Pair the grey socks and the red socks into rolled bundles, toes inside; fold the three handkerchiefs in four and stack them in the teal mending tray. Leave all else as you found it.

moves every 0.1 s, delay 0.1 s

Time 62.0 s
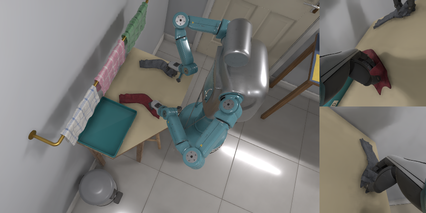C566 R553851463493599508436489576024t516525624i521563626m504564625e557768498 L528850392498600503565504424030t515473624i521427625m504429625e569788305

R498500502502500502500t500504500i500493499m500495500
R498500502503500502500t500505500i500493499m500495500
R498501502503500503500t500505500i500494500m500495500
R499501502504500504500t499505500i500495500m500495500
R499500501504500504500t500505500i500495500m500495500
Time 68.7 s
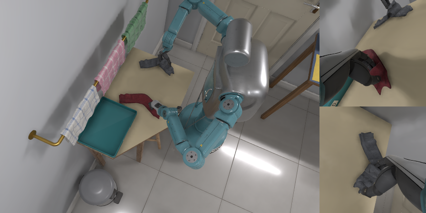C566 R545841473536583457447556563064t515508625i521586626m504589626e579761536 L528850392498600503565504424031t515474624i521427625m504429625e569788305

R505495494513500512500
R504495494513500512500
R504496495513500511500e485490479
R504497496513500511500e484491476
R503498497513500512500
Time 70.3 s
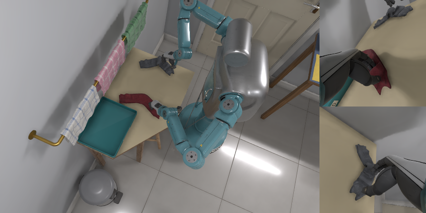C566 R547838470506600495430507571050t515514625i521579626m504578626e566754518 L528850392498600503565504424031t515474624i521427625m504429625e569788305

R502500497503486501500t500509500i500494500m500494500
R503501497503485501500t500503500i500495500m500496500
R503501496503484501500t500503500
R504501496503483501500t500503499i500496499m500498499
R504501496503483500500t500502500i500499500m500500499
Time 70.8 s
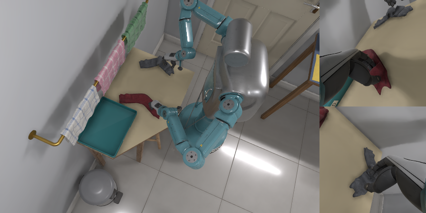C566 R549838468505600502413503549032t515523625i521569626m504570626e566753518 L528850392498600503565504424031t515474624i521427625m504429625e569788305

R504502497503483500500
R503502497503482501500i500501500m500501500
R503503497504481501500i500501500e501495500
R503503496504481501500
R504503496503481501500e504508510
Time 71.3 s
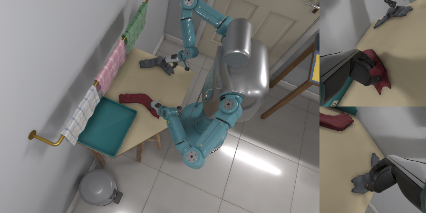C566 R550840467502600510402500518030t515524625i521569625m504570625e567751518 L528850392498600503565504424031t515474624i521427625m504429625e569788305

R504504497503481501500e507519519
R503505498503482501500e507516517
R503505498503482501500e507510513
R503505498503482501500e508510514
R503506499504482501500e508512514
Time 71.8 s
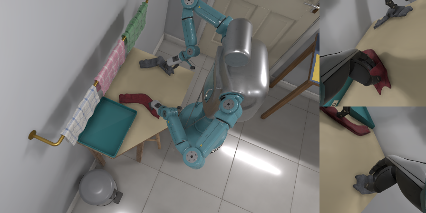C566 R552842465495599515401498484030t515525625i521569625m504570625e569756524 L528850392498600503565504424031t515474624i521427625m504429625e569788305

R502506499503482501500e510513514
R503506498503483501500e510513515
R502507498503484501500e510513515
R502507498503485500500e510513513
R501507499502486500500e511512512
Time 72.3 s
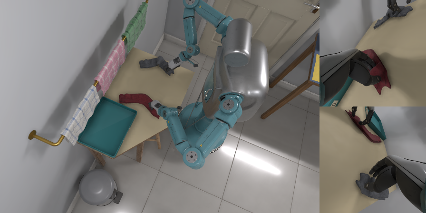C566 R553845465489597519411498454030t515525625i521569625m504570625e574763531 L528850392498600503565504424031t515474624i521427625m504429625e569788305

R501507500502486501500e511511511
R501507500502488501500e510512510
R501507499501491500500e511516510
R501507499501494500500e512520511
R501507500e512522509
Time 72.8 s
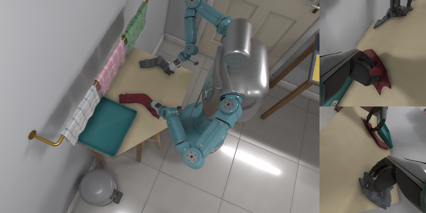C566 R553849464484597520422500437030t515525625i521569625m504570625e580770537 L528850392498600503565504424031t515474624i521427625m504429625e569788305

R500506501500499500500e512521507
Re509514505
R500502500
hold
hold
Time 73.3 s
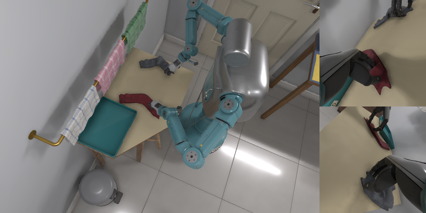C566 R553851464484597520424500435030t515525625i521569625m504570625e585778540 L528850392498600503565504424031t515474624i521427625m504429625e569788305

hold
R500500501498500498500t500506500i500495500m500496501
R499500501495500496500
R498500501494500495500t500506500i500495500m500495500
R499500501494500495500t500505500i500494500m500494500
R499500501496500496500t500505500i500495500m500494500
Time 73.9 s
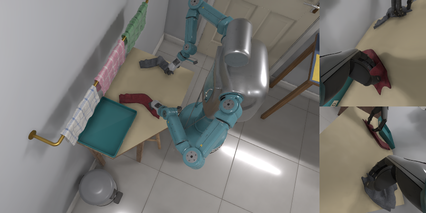C566 R553851464488598514424500435021t515530625i521565625m504566626e587777542 L528850392498600503565504424031t515474624i521427625m504429625e569788305

Rt500505500i500494500m500494500
Rt500505500i500494500m500494500
Rt500506500i500494500m500494500
Rt500506500i500494500m500494500
Rt500506499i500494499m500494499
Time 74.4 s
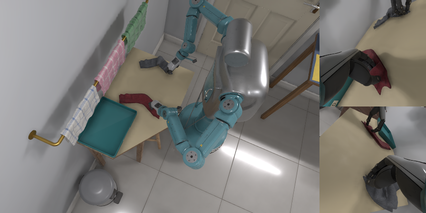C566 R553851465491599511424500435005t515537625i521556626m504557626e588776543 L528850392498600503565504424031t515474624i521427625m504429625e569788305

Rt500507499i500493499m500494499
Rt500508499i500493498m500494499
Rt500503499i500493498m500494499
Rt501509497m500497498
Rt502515495i499491497m501496497
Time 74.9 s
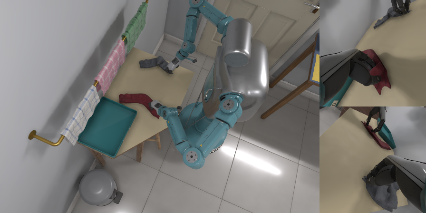C566 R553851464491599511424500435000t514538626i522553626m504551626e588776543 L528850392498600503565504424031t515474624i521427625m504429625e569788305

Rt502519494i498488496m501495497
hold
hold
Rt502519493
R501499499499500500500
R503497496497500498500
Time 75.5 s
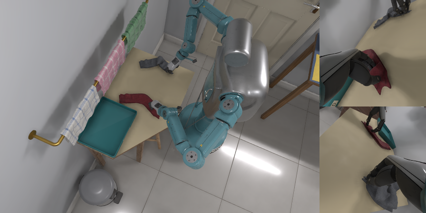C566 R553851465491599511424500435000t514538626i521551626m504551626e588776543 L528850392498600503565504424031t515474624i521427625m504429625e569788305

R505496494496500497500
R506497493496500497500
R506498493496500497500
R505499493496500498500
R505499493496500498500
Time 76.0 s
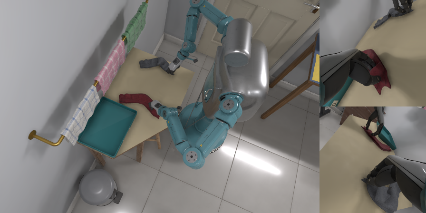C566 R556850461496600504424499435000t514538626i521551626m504551626e588776543 L528850392498600503565504424031t515474624i521427625m504429625e569788305

R505500493496500498500
R505500493496500498500
R506500493496500498500
R506500493496500498500
R505500493496500498500
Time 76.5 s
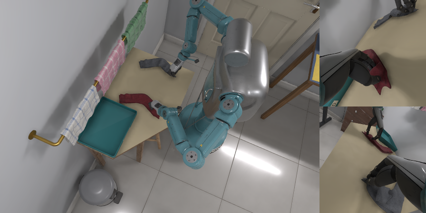C566 R558849457499600497424497435000t514538626i521551626m504551626e589777543 L528850392498600503565504424031t515474624i521427625m504429625e569788305

R505499493496500499500
R505499493496500499500
R504500494497500499500
R502500497498500499500
R501500499
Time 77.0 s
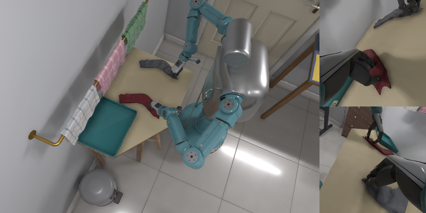C566 R561849453501600490424495436000t514538626i521551626m504551626e589779543 L528850392498600503565504424031t515474624i521427625m504429625e569788305

hold
hold
R498496503497500498500
R497492505493500495500
R496490507490501494500
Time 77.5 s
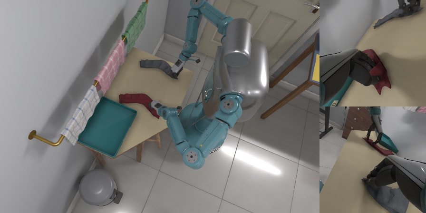C566 R561848454503599487423494436000t514538626i521551626m504551626e590779544 L528850392498600503565504424031t515474624i521427625m504429625e569788305

R495490507490501494500
R494491508490501495500e515492510
R493492508489501495500e514492509
R493493509489501495500e510489506
R492494509489501495500
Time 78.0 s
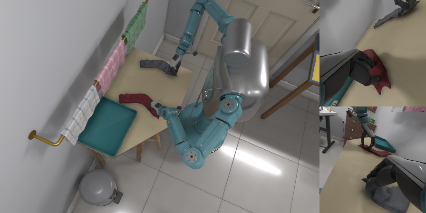C566 R559843457512594468422489439000t514538626i521551626m504551626e598774549 L528850392498600503565504424031t515474624i521427625m504429625e569788305

R492496509489501494500
R491497510489502495500
R490498510491503496500e483468489
R492498509493502497500e490481493
R495500508493500496500e499498499
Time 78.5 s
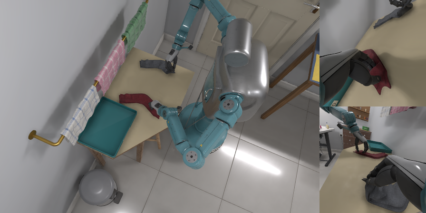C566 R554841461518585451419484444000t514538626i521551626m504551626e595761547 L528850392498600503565504424031t515474624i521427625m504429625e569788305

R495502508492501495500
R494504509492501494500
R492504509491501494500
R492505509491502494500e497508499
R493506509491502494500e497512499
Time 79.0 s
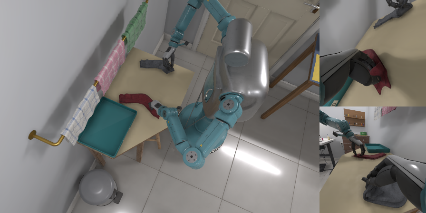C566 R551841466524575438417483447000t514538626i521551626m504551626e593761546 L528850392498600503565504424031t515474624i521427625m504429625e569788305

R493507509491502495500
R493508508492502495500
R494509507492501494500
R494510506492501494500
R495511506492501494500
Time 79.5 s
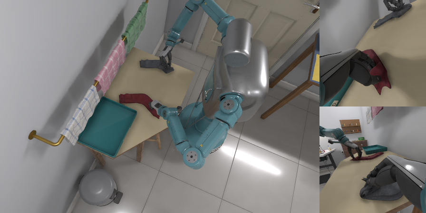C566 R548845470529561427414484452000t514538626i521550626m504551626e591767545 L528850392498600503565504424031t515474624i521427625m504429625e569788305

hold
R499502501
R500500500500500500500
hold
hold
L500497501
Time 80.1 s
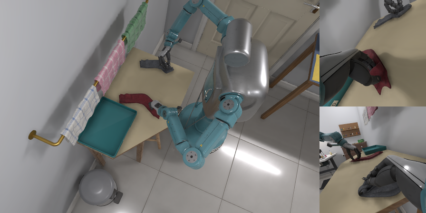C566 R547847471531556423413485454000t514538626i521550626m504551626e588770544 L528850392498600503565504424031t515474624i521427625m504429625e569788305

L501493501
L501489503
L502488504
L503487508501500501500t500509500i500497501m500495501
L505488510502500501500
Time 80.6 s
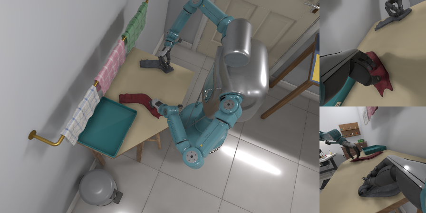C566 R547847471531556423413485454000t514538626i521550626m504551626e588770544 L529846394497600503565504424031t515474624i521427625m504429625e569787305

L506488514503501502500
L507489517503501503500i500499500
L509490520503501503500
L511491522504501503500
L512493526504501504500
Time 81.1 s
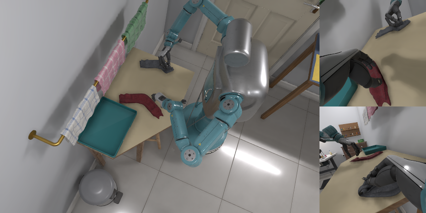C566 R547847471531556423413485454000t514538626i521550626m504551626e588770544 L533840402493599509563511423043t515482624i521424626m504424626e567789307

L513494529505501504500
L514495531505501504500
L515497532505501504500e489517522
L516499534505501504500
L516500535505502504500
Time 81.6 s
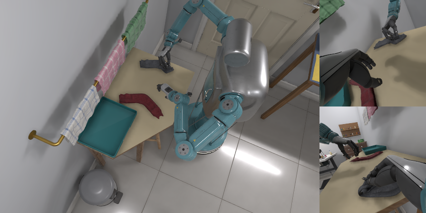C566 R547847471531556423413485454000t514538626i521550626m504551626e588770544 L540837418487598518561522424043t515482624i521424626m504424626e562797316

L516501535505502504500
L516503535505501504500
L516505534505501504500
L515506533505501504500e502522528
L513506531505501504500e503519526
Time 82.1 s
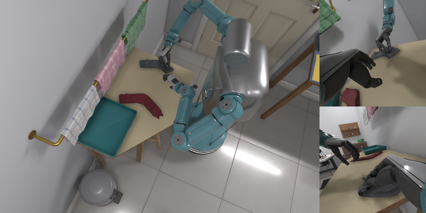C566 R547847471531556423413485454000t514538626i521550626m504551626e588770544 L549839437480594527557533425043t515482624i521424626m504424626e560810332

L513507528505501504500e506519524
L512508525505501504500e508519520
L511509523505501504500e509516518
L509509521504501504500
L508510518504501504500
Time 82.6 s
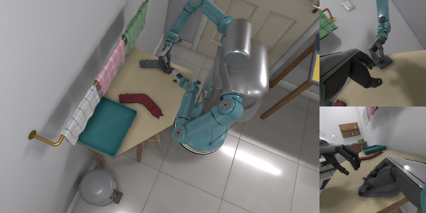C566 R547847471531556423413485454000t514538626i521550626m504551626e588770544 L555842451474590535553544427043t515482624i521424626m504424626e563819344

L506510514504501503500
L505509512504501502500
L504506508502501502500
hold
L500501500
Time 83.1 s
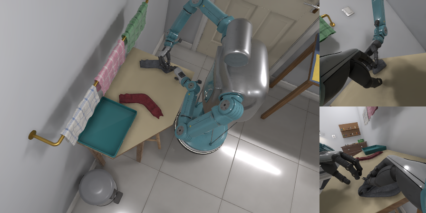C566 R547847471531556423413485454000t514538626i521550626m504551626e588770544 L558846457471587540550550429043t515482624i521424626m504424626e568825349

hold
hold
Rt502518494i499490496 L498501502498500498500
Rt502511496i500499499m500501498 L497502503496500496500
R499500500t501497498i500509500m500510499 L497503504495500496500
Rt501489499i499512500m500514500 L498503503494500496500
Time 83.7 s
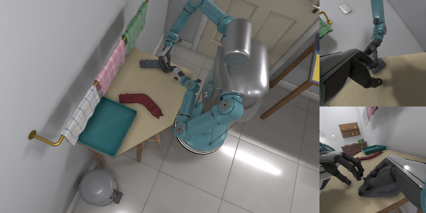C566 R547847471531556423413485454000t514538625i522550626m504552625e588770544 L557847458474589537552545427043t515482624i521424626m504424626e567824350

R500499500t501487499i499517499m500514500 L497503503494500495500
L497502503494500496500
R500499500t500496500i500507500m500504500 L498501502
R500499500 L499500501499500499500
R499495503i500499500 L500500500
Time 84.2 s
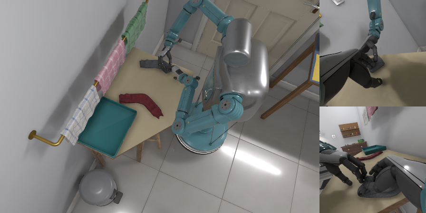C566 R547847471531556423413485454027t515526624i521568625m504567625e588770544 L557849459479593529554536424043t515482624i521424626m504424626e563822355

R498492506
R498490508
R498491508
R498490508
R498490508
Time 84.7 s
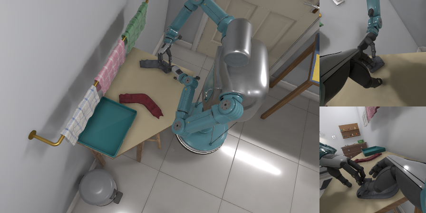C566 R546842474531556423413485454026t515526624i521567625m504567625e590767545 L557849459479593529554536424043t515482624i521424626m504424626e563822355

R498491508
R498491508
hold
R500498501
hold
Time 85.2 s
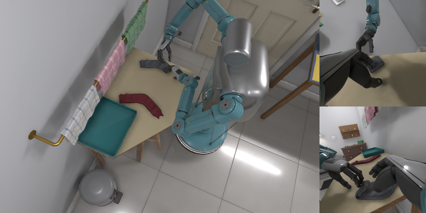C566 R546838477531556423413485454026t515526624i521567625m504567625e593765547 L557849459479593529554536424043t515482624i521424626m504424626e563822355

hold
R499499505 L500499502
R499499509 L499499503501500501500
R499498513 L498499504
R500498515 L497499504
R499498517 L496499505
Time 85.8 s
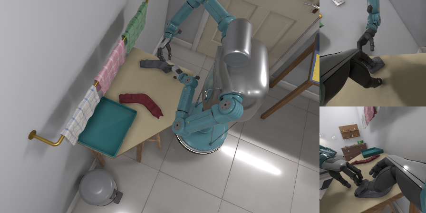C566 R545838481531556423413485454026t515526624i521567625m504567625e594765547 L556848460479593530554537424043t515482624i521424626m504424626e564822355

R499498518 L495500506
R499498519 L495500506
R500497519 L495500506
R500497520 L496500506e495496505
R499498520 L496500505499500499500
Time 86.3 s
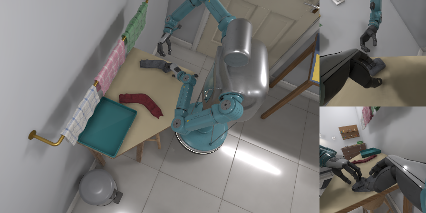C566 R545836491531556423413485454026t515526624i521567625m504567625e598765549 L554848463479593530554537424043t515482624i521424626m504424626e563822358

R499498519 L496501504497500498500
R499498518 L497501503496500497500
R499498517499500500500 L497502503495500496500
R499499516 L497502502494500495500
R498500514 L498502502493500495500
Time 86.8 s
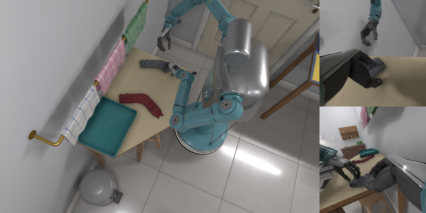C566 R545835501531555423413485454026t515526624i521567625m504567625e600765550 L552849465483596524555529422043t515482624i521424626m504424626e560819362

R498499511 L499502502494500496500
R499499506 L499501501496500497500
R500500502
L500500500500500500500
hold
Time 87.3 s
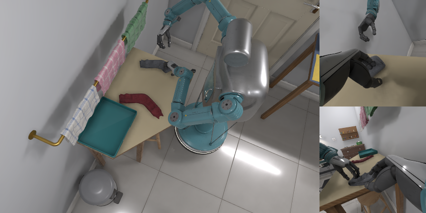C566 R545835505531555423413485454026t515526624i521567625m504567625e600766550 L552849465488598517556520420043t515482624i521424626m504424626e558816366

hold
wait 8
L499501502501500501500t500494500i500506500m500506500
L499501504502500502500
L499501504503500502500i500506500m500506500
L499501503503500502500t500496500i500506500m500506500
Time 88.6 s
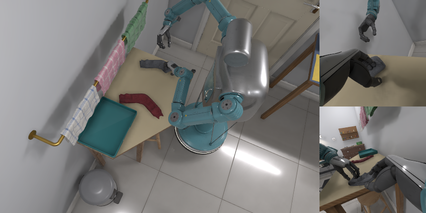C566 R545835505531555423413485454026t515526624i521567625m504567625e600766550 L552850466487597518556523420035t515479624i521428626m504428626e558817366

L498501502504500502500t500496500i500506500m500506500
L498501502504500503500t500496500i500506500m500506500
L498501502505500504500t500496500i500506500m500506500
L499501502506500504500t500496500i500506500m500506500
L499501501507500505500t500496500i500506500m500506500
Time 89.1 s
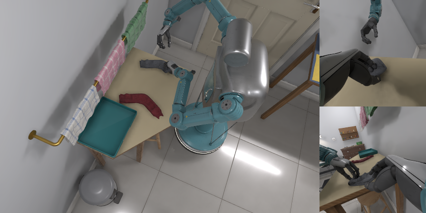C566 R545835505531555423413485454026t515526624i521567625m504567625e600766550 L550850468482595525555531422022t515473624i521437626m504437626e560819364

L499502501508500506500t500495500i500507500m500506500
L499502501510500508500t500495500i500507499m500506499
L499503501512500509500t500495500i500507499m500507499
L499503500512500509500t499495500i500507499m500506499e517513488
L499503500511500508500t499495500m500506500
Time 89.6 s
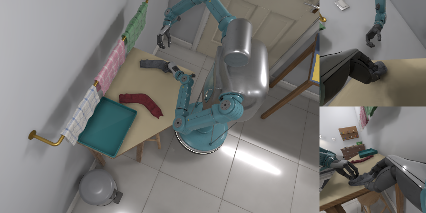C566 R545835505531555423413485454026t515526624i521567625m504567625e600766550 L550850469471587541550550429007t516467625i521446626m504445626e566825359

L499503500508500506500t500494500i499506499m500506500
L499504500505500504500t500499499i499506498m500507499
L499504500503500502500t500493498m500504498
Lt500488497i499509497m500505497
Lt501484495i499510496m501506496
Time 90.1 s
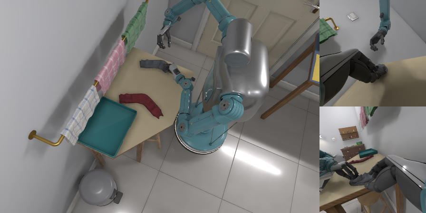C566 R545835505531555423413484454026t515526624i521567625m504567625e600766550 L549849469464578552545563437003t515467625i521448626m504449627e572829355

L499503501t501485496
hold
hold
hold
L499498498495500497500
L500493496491500494500
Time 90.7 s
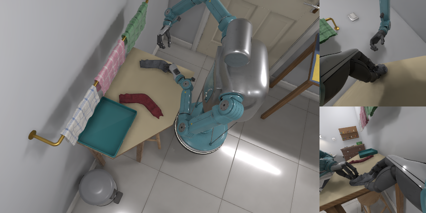C566 R545835505531555423413485454026t515526624i521567625m504567625e600766550 L549849469464578551545563436002t516465625i522448626m505448627e572829355

L501491494490501493500
L503491493490502492500
L505493491490502493500m500506497
L505495490490502494500
L505497489491501494500
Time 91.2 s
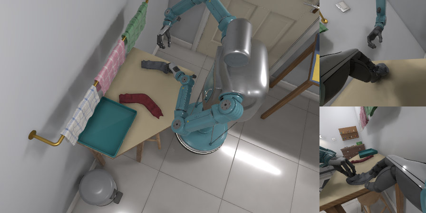C566 R545835505531555423413484454026t515526624i521567625m504567625e600766550 L551846465475590537550544425002t516465625i522449626m504449626e563822357

L505497489492501494500
L505498489492502494500e488487498
L505498488492502495500e488487498
L505498488492502495500
L505498489492502495500
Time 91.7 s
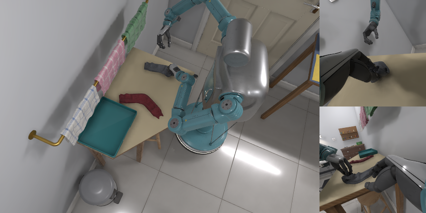C566 R545835505531555423413485454026t515526624i521567625m504567625e600766550 L554845458485596523551528418002t515466625i522449626m504449626e557816356

L505498489492501495500
L505498488492501495500
L505498488492502494500
L505498489492502494500
L505499489491502495500
